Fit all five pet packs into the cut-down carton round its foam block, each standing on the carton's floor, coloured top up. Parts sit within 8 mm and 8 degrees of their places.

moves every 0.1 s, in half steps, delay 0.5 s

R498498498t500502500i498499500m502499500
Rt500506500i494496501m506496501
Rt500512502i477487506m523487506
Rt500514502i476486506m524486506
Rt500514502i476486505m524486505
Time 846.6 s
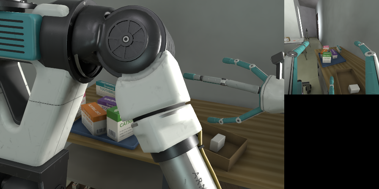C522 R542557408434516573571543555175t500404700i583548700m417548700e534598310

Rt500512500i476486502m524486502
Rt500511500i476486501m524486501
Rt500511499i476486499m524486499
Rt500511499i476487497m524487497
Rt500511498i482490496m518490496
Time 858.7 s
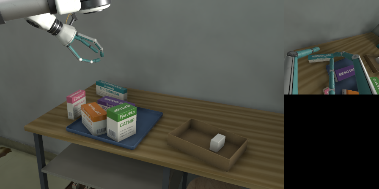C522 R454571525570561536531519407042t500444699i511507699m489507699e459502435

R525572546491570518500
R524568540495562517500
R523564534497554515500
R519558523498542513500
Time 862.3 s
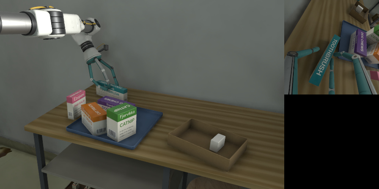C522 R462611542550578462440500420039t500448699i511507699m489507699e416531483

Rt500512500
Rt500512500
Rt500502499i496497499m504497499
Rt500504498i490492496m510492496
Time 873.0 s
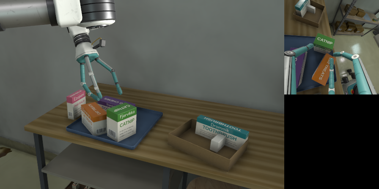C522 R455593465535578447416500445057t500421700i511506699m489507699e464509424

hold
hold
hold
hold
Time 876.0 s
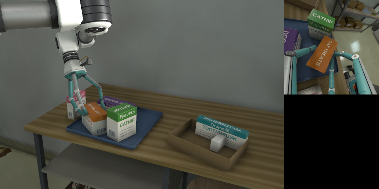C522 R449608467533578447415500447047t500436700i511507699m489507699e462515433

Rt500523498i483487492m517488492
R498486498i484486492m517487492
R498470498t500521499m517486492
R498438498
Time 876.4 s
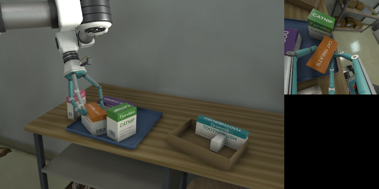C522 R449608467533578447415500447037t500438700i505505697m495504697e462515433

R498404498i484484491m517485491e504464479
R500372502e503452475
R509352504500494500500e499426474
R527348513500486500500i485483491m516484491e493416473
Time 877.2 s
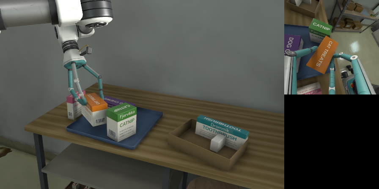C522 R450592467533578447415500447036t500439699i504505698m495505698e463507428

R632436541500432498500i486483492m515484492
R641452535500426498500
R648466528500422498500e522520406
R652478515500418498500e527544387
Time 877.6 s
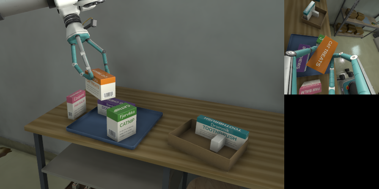C522 R462567473543578455428500431036t500439699i505504697m495504698e461493423

R655488502502416498500e528574372
R657498488502416498500i487483492m514485492e525606358
R660506473501416496500e514622355
R658512455501418496500
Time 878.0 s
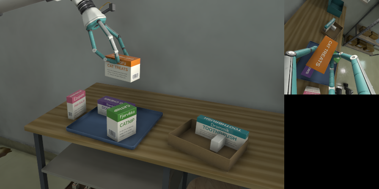C522 R486559481557578475461499408036t500438699i505503698m495503698e463492412

R655518437501422496500m513485492
R646524422502426498500
R639528409502430498500
R629532397503436495500
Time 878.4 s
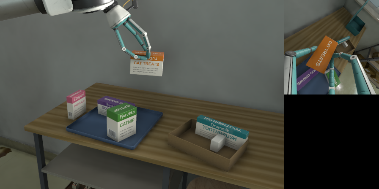C522 R509558483562579500501499400036t500438699i505503698m495503698e467506390

R618536387503444495500e474570442
R608538377501452496500i488483492m512485492e480554461
R599540372502460498500e485538476
R589542370500470498500e492526489
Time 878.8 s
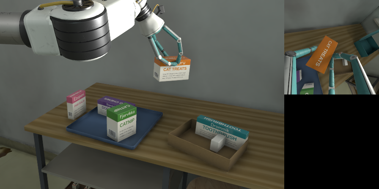C522 R538563473554579529548500412036t500438699i505503698m495503698e465524371

R580544366502482498500e497518494
R569546366500490498500i489483492m511485493e496516499
R560546372e498510502
R546546391e501506506
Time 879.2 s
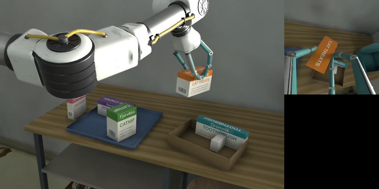C522 R555569458545578544570500428036t500437699i505503698m495503698e461534362

R531546419e501498504
R514540448e503498504
R503532473i490483493m510484493e503496504
R496520489e501500506
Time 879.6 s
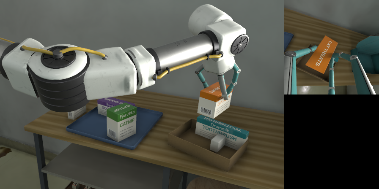C522 R569577436540578549577500437036t500437699i505503698m495502698e460538361

Re504500509
hold
hold
hold
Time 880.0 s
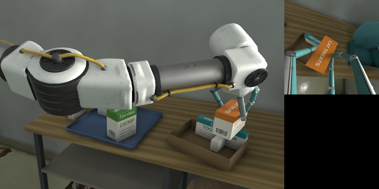C522 R575586422540578549578500437036t500437699i505502698m495502698e460538360

R494502499498500500500
R494508499
R494516499
R494520499
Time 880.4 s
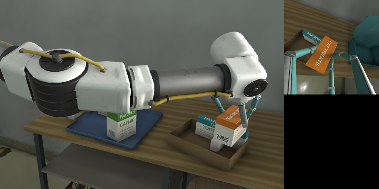C522 R575588422540578548577499437036t500437699i505502698m495502698e459539360

R494528499
R494534499
R494534499
R494532499
R494528499
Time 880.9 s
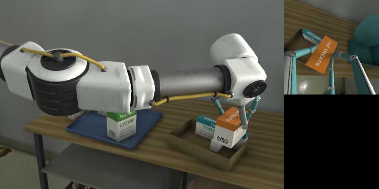C522 R575591422540578548577499437036t500437699i505502698m495502698e460539360

R491528498
R491534498
R491538496
R491536496
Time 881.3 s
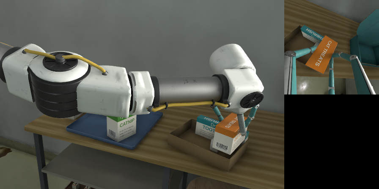C522 R576597422540578548577499437036t500437699i505502698m495502698e460540361

R491528498e502522520
R491516498
hold
hold
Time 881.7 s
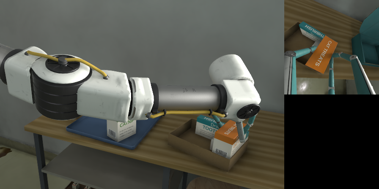C522 R576603422540578548577499437036t500437699i505502698m495502698e460542362

hold
hold
Rt500501500i505503499m495503499
Rt500501500
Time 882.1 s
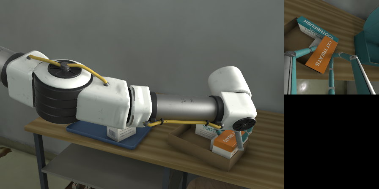C522 R576608422540578548577499437036t500437699i505502698m495502698e459545363

Rt500501500
Rt500501500i507502500m493502500
Ri507502501m495501501
R491496498500500498500i502500501m498500501
Ri498499501m502500501
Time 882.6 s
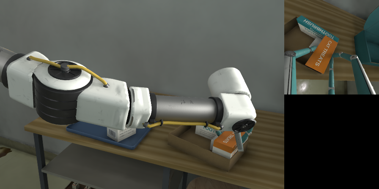C522 R576608422540578548577499437041t500435699i507504697m493504697e459545363

hold
hold
hold
Ri499500500
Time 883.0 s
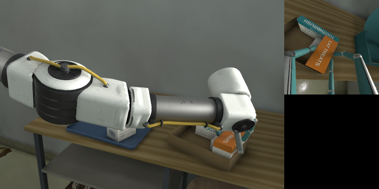C522 R576608422540578548577499437051t500435699i514507697m486506698e459545363

hold
R491496496
R489494494
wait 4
Rt500488499i500501502m500501502
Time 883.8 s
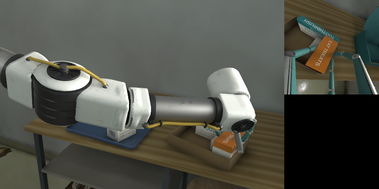C522 R576608422541578548577498437047t500435699i511506698m489506698e459545362

Rt500486498
Rt500487498i500501501
Rt500496501
Rt500501502
Rt500501502
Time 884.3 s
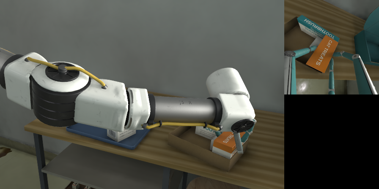C522 R575608422541578548577498437049t500433698i511506698m489506698e459545362

Rt500498501
hold
hold
hold
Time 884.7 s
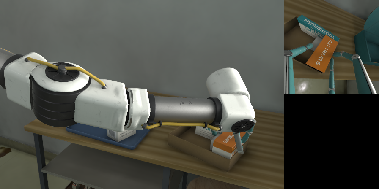C522 R575608422541578548577498437056t500422699i511507700m489507700e459545362

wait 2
R493478497
R491460498500502500500
R477436509500508500500e497488482
R454422525500516500500e486492462
R421420546500526500500e474496442
R396426563500536500500e469492437
R375440578500544500500e473486446
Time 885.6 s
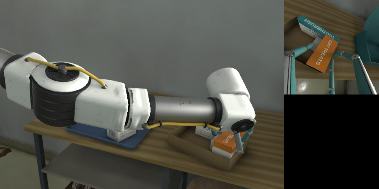C522 R576606422541578548577498437058t500419699i511507700m489507700e459544361

R362450588502550502500e486486470
R355462594502552502500e500478492
R354470596502554502500e518472519
R354480596502554500500e533462542
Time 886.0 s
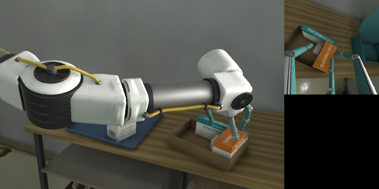C522 R566594427546578542569498427058t500419699i511507700m489507700e455543352

R354486598502554500500e546454568
R356492596502556502500e557436595
R356494596502556502500e563418624
R356500596500556502500
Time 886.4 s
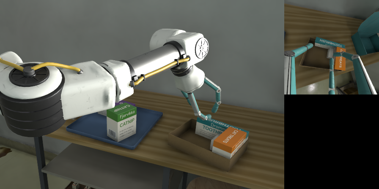C522 R547588439555578529549498413058t500419699i511507700m489507700e453540348

R356504596500554502500
R356508596500554502500e537396697
R358514595500556500500e517406713
R360522595502556500500e495428715
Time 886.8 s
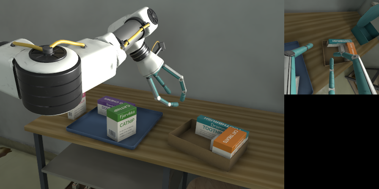C522 R521586456562578509515499401058t500419699i511507700m489507700e461530361

R362530594502554500500e477454713
R369544589502550502500e463476695
R383552578500544502500e456494670
R414558558500534502500
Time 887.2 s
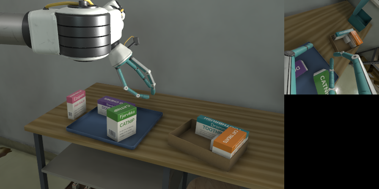C522 R500587469562578492489499401058t500419699i511507700m489507700e468513392

R445556533502520500500
R474542513502510500500
hold
hold
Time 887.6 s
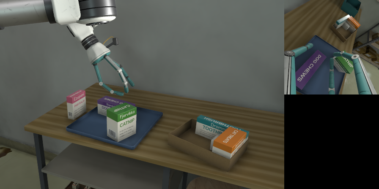C522 R476594485557578472457500410058t500419699i511507700m489507700e463507426

hold
hold
hold
hold
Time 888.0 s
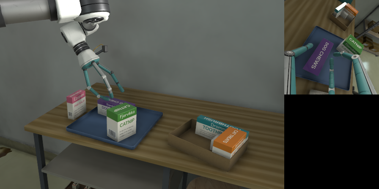C522 R469602489554577467448500415058t500419699i511507700m489507700e460510437

R500496500
R502496502
hold
hold
R498498498
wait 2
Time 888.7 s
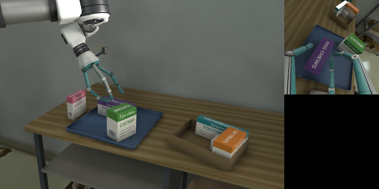C522 R469602489554578467448500414058t500419699i511507700m489507700e460510436

R498514498
R498530500
R498544502
R501544504
R501530504
hold
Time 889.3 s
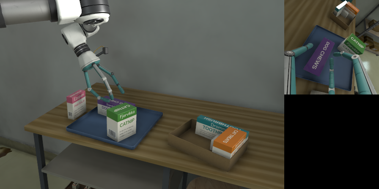C522 R469603489554578467448500414058t500419699i511507700m489507700e460510436

R498502500
hold
hold
Rt500506500
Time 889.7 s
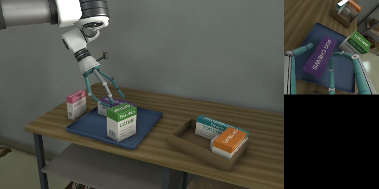C522 R470609490554578467448500414058t500419699i511507700m489507700e459513439

Rt500512500
Rt500513500
Rt500513500
Rt500513500
Rt500513500
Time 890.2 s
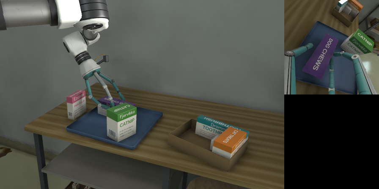C522 R470611490554578467448500414057t500420699i511507700m489507700e459513439

Rt500503500i495497498m506497498
Rt500506501i487491495m513491495
Rt500512500i481487491m520486491
Rt500515500i484488493m516488492
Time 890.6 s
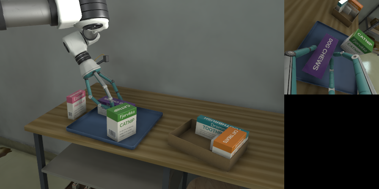C522 R470611490554578467448500414047t500436699i511507700m489507700e459513439

Rt500519499m513489494
Rt500519499
R498488498t500518499i488488494m512488494
R498470498t500516500
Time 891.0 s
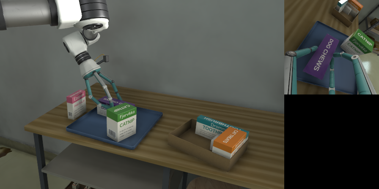C522 R470611490554578467448500414037t500438699i505505698m495505698e459513439

R501440496
R508408490i489487495m513487494
R524386477500502500500
R541380461i490487494m513487493e521456431
R561388447500504500500e524464416
R575402436500506498500i491486494m512486493
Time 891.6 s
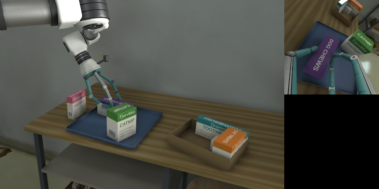C522 R470609490554578467448500414037t500439699i505505698m495505698e459512438

R586418428500506498500
R592432421500506498500
R598444418500506498500
R601454413500506498500i492487495m511487494
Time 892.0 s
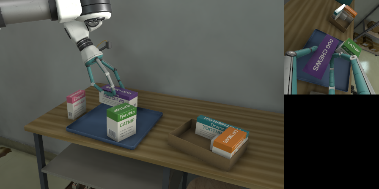C522 R475592486553578467448500415037t500438699i505504698m495504699e463505427

R603464414500506498500
R605472412500506498500
R605480412500506498500m510487494
R605488410500506498500
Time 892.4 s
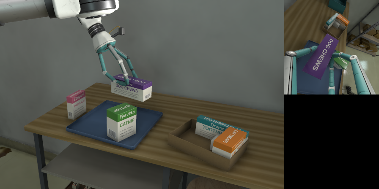C522 R489579474552578465445500416037t500437699i505503698m495503699e466504411

R605498410502506498500
R605506412502506498500i493487495m509487494
R601518415
R598534418499504496500
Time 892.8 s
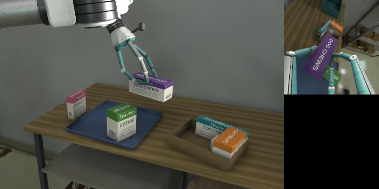C522 R509574458550578463442499419037t500437699i505503698m495503699e468509396

R580550431499504496500
R555558450i494487495m508487494
R529556472
R512542487
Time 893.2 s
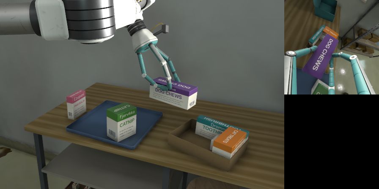C522 R527575444549578462439500421037t500437699i505503698m494503699e468515385

R501526496
hold
hold
hold
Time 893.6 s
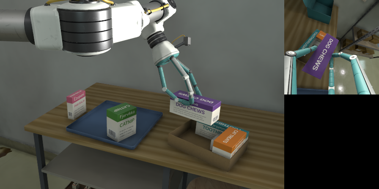C522 R539583435549578460437500422037t500437699i505502698m494502699e467518381

R496494499
hold
hold
hold
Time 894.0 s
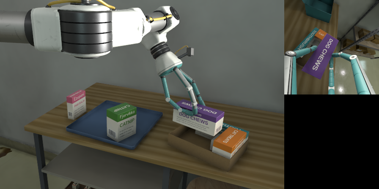C522 R540589434549577460437500422037t500437699i505502698m494502698e467519381

hold
R494494499
hold
hold
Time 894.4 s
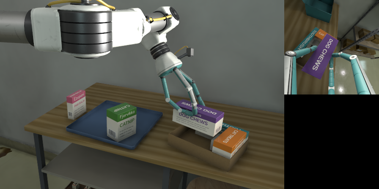C522 R540589434549577460437500422037t500437699i505502698m494502698e467519381

hold
hold
R495500497
R493508495
R493516495
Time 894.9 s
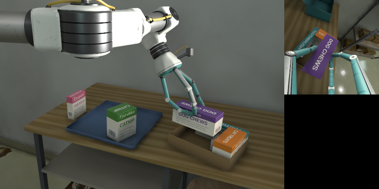C522 R540589434549577460437500422037t500437699i505502698m494502698e467519381

R495524495
R497532496
R500540498
R499542496
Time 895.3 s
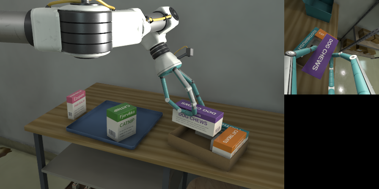C522 R539590433549577460437500422037t500437699i505502698m494502698e467519380

R497538496
R495532497
R494530499
R494534499
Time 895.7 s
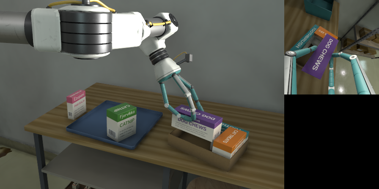C522 R539596433549577460437500422037t500437699i505502698m494502698e467519381

R496540499
R495540497
R495532497
R496518499t500518499m507488495
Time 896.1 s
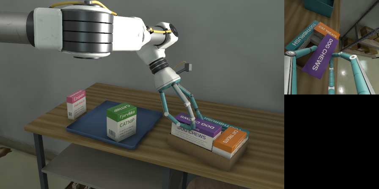C522 R539602433549577460437500422037t500437699i505502698m494502698e468520382

hold
hold
hold
Rt500500501i504503499m496502499
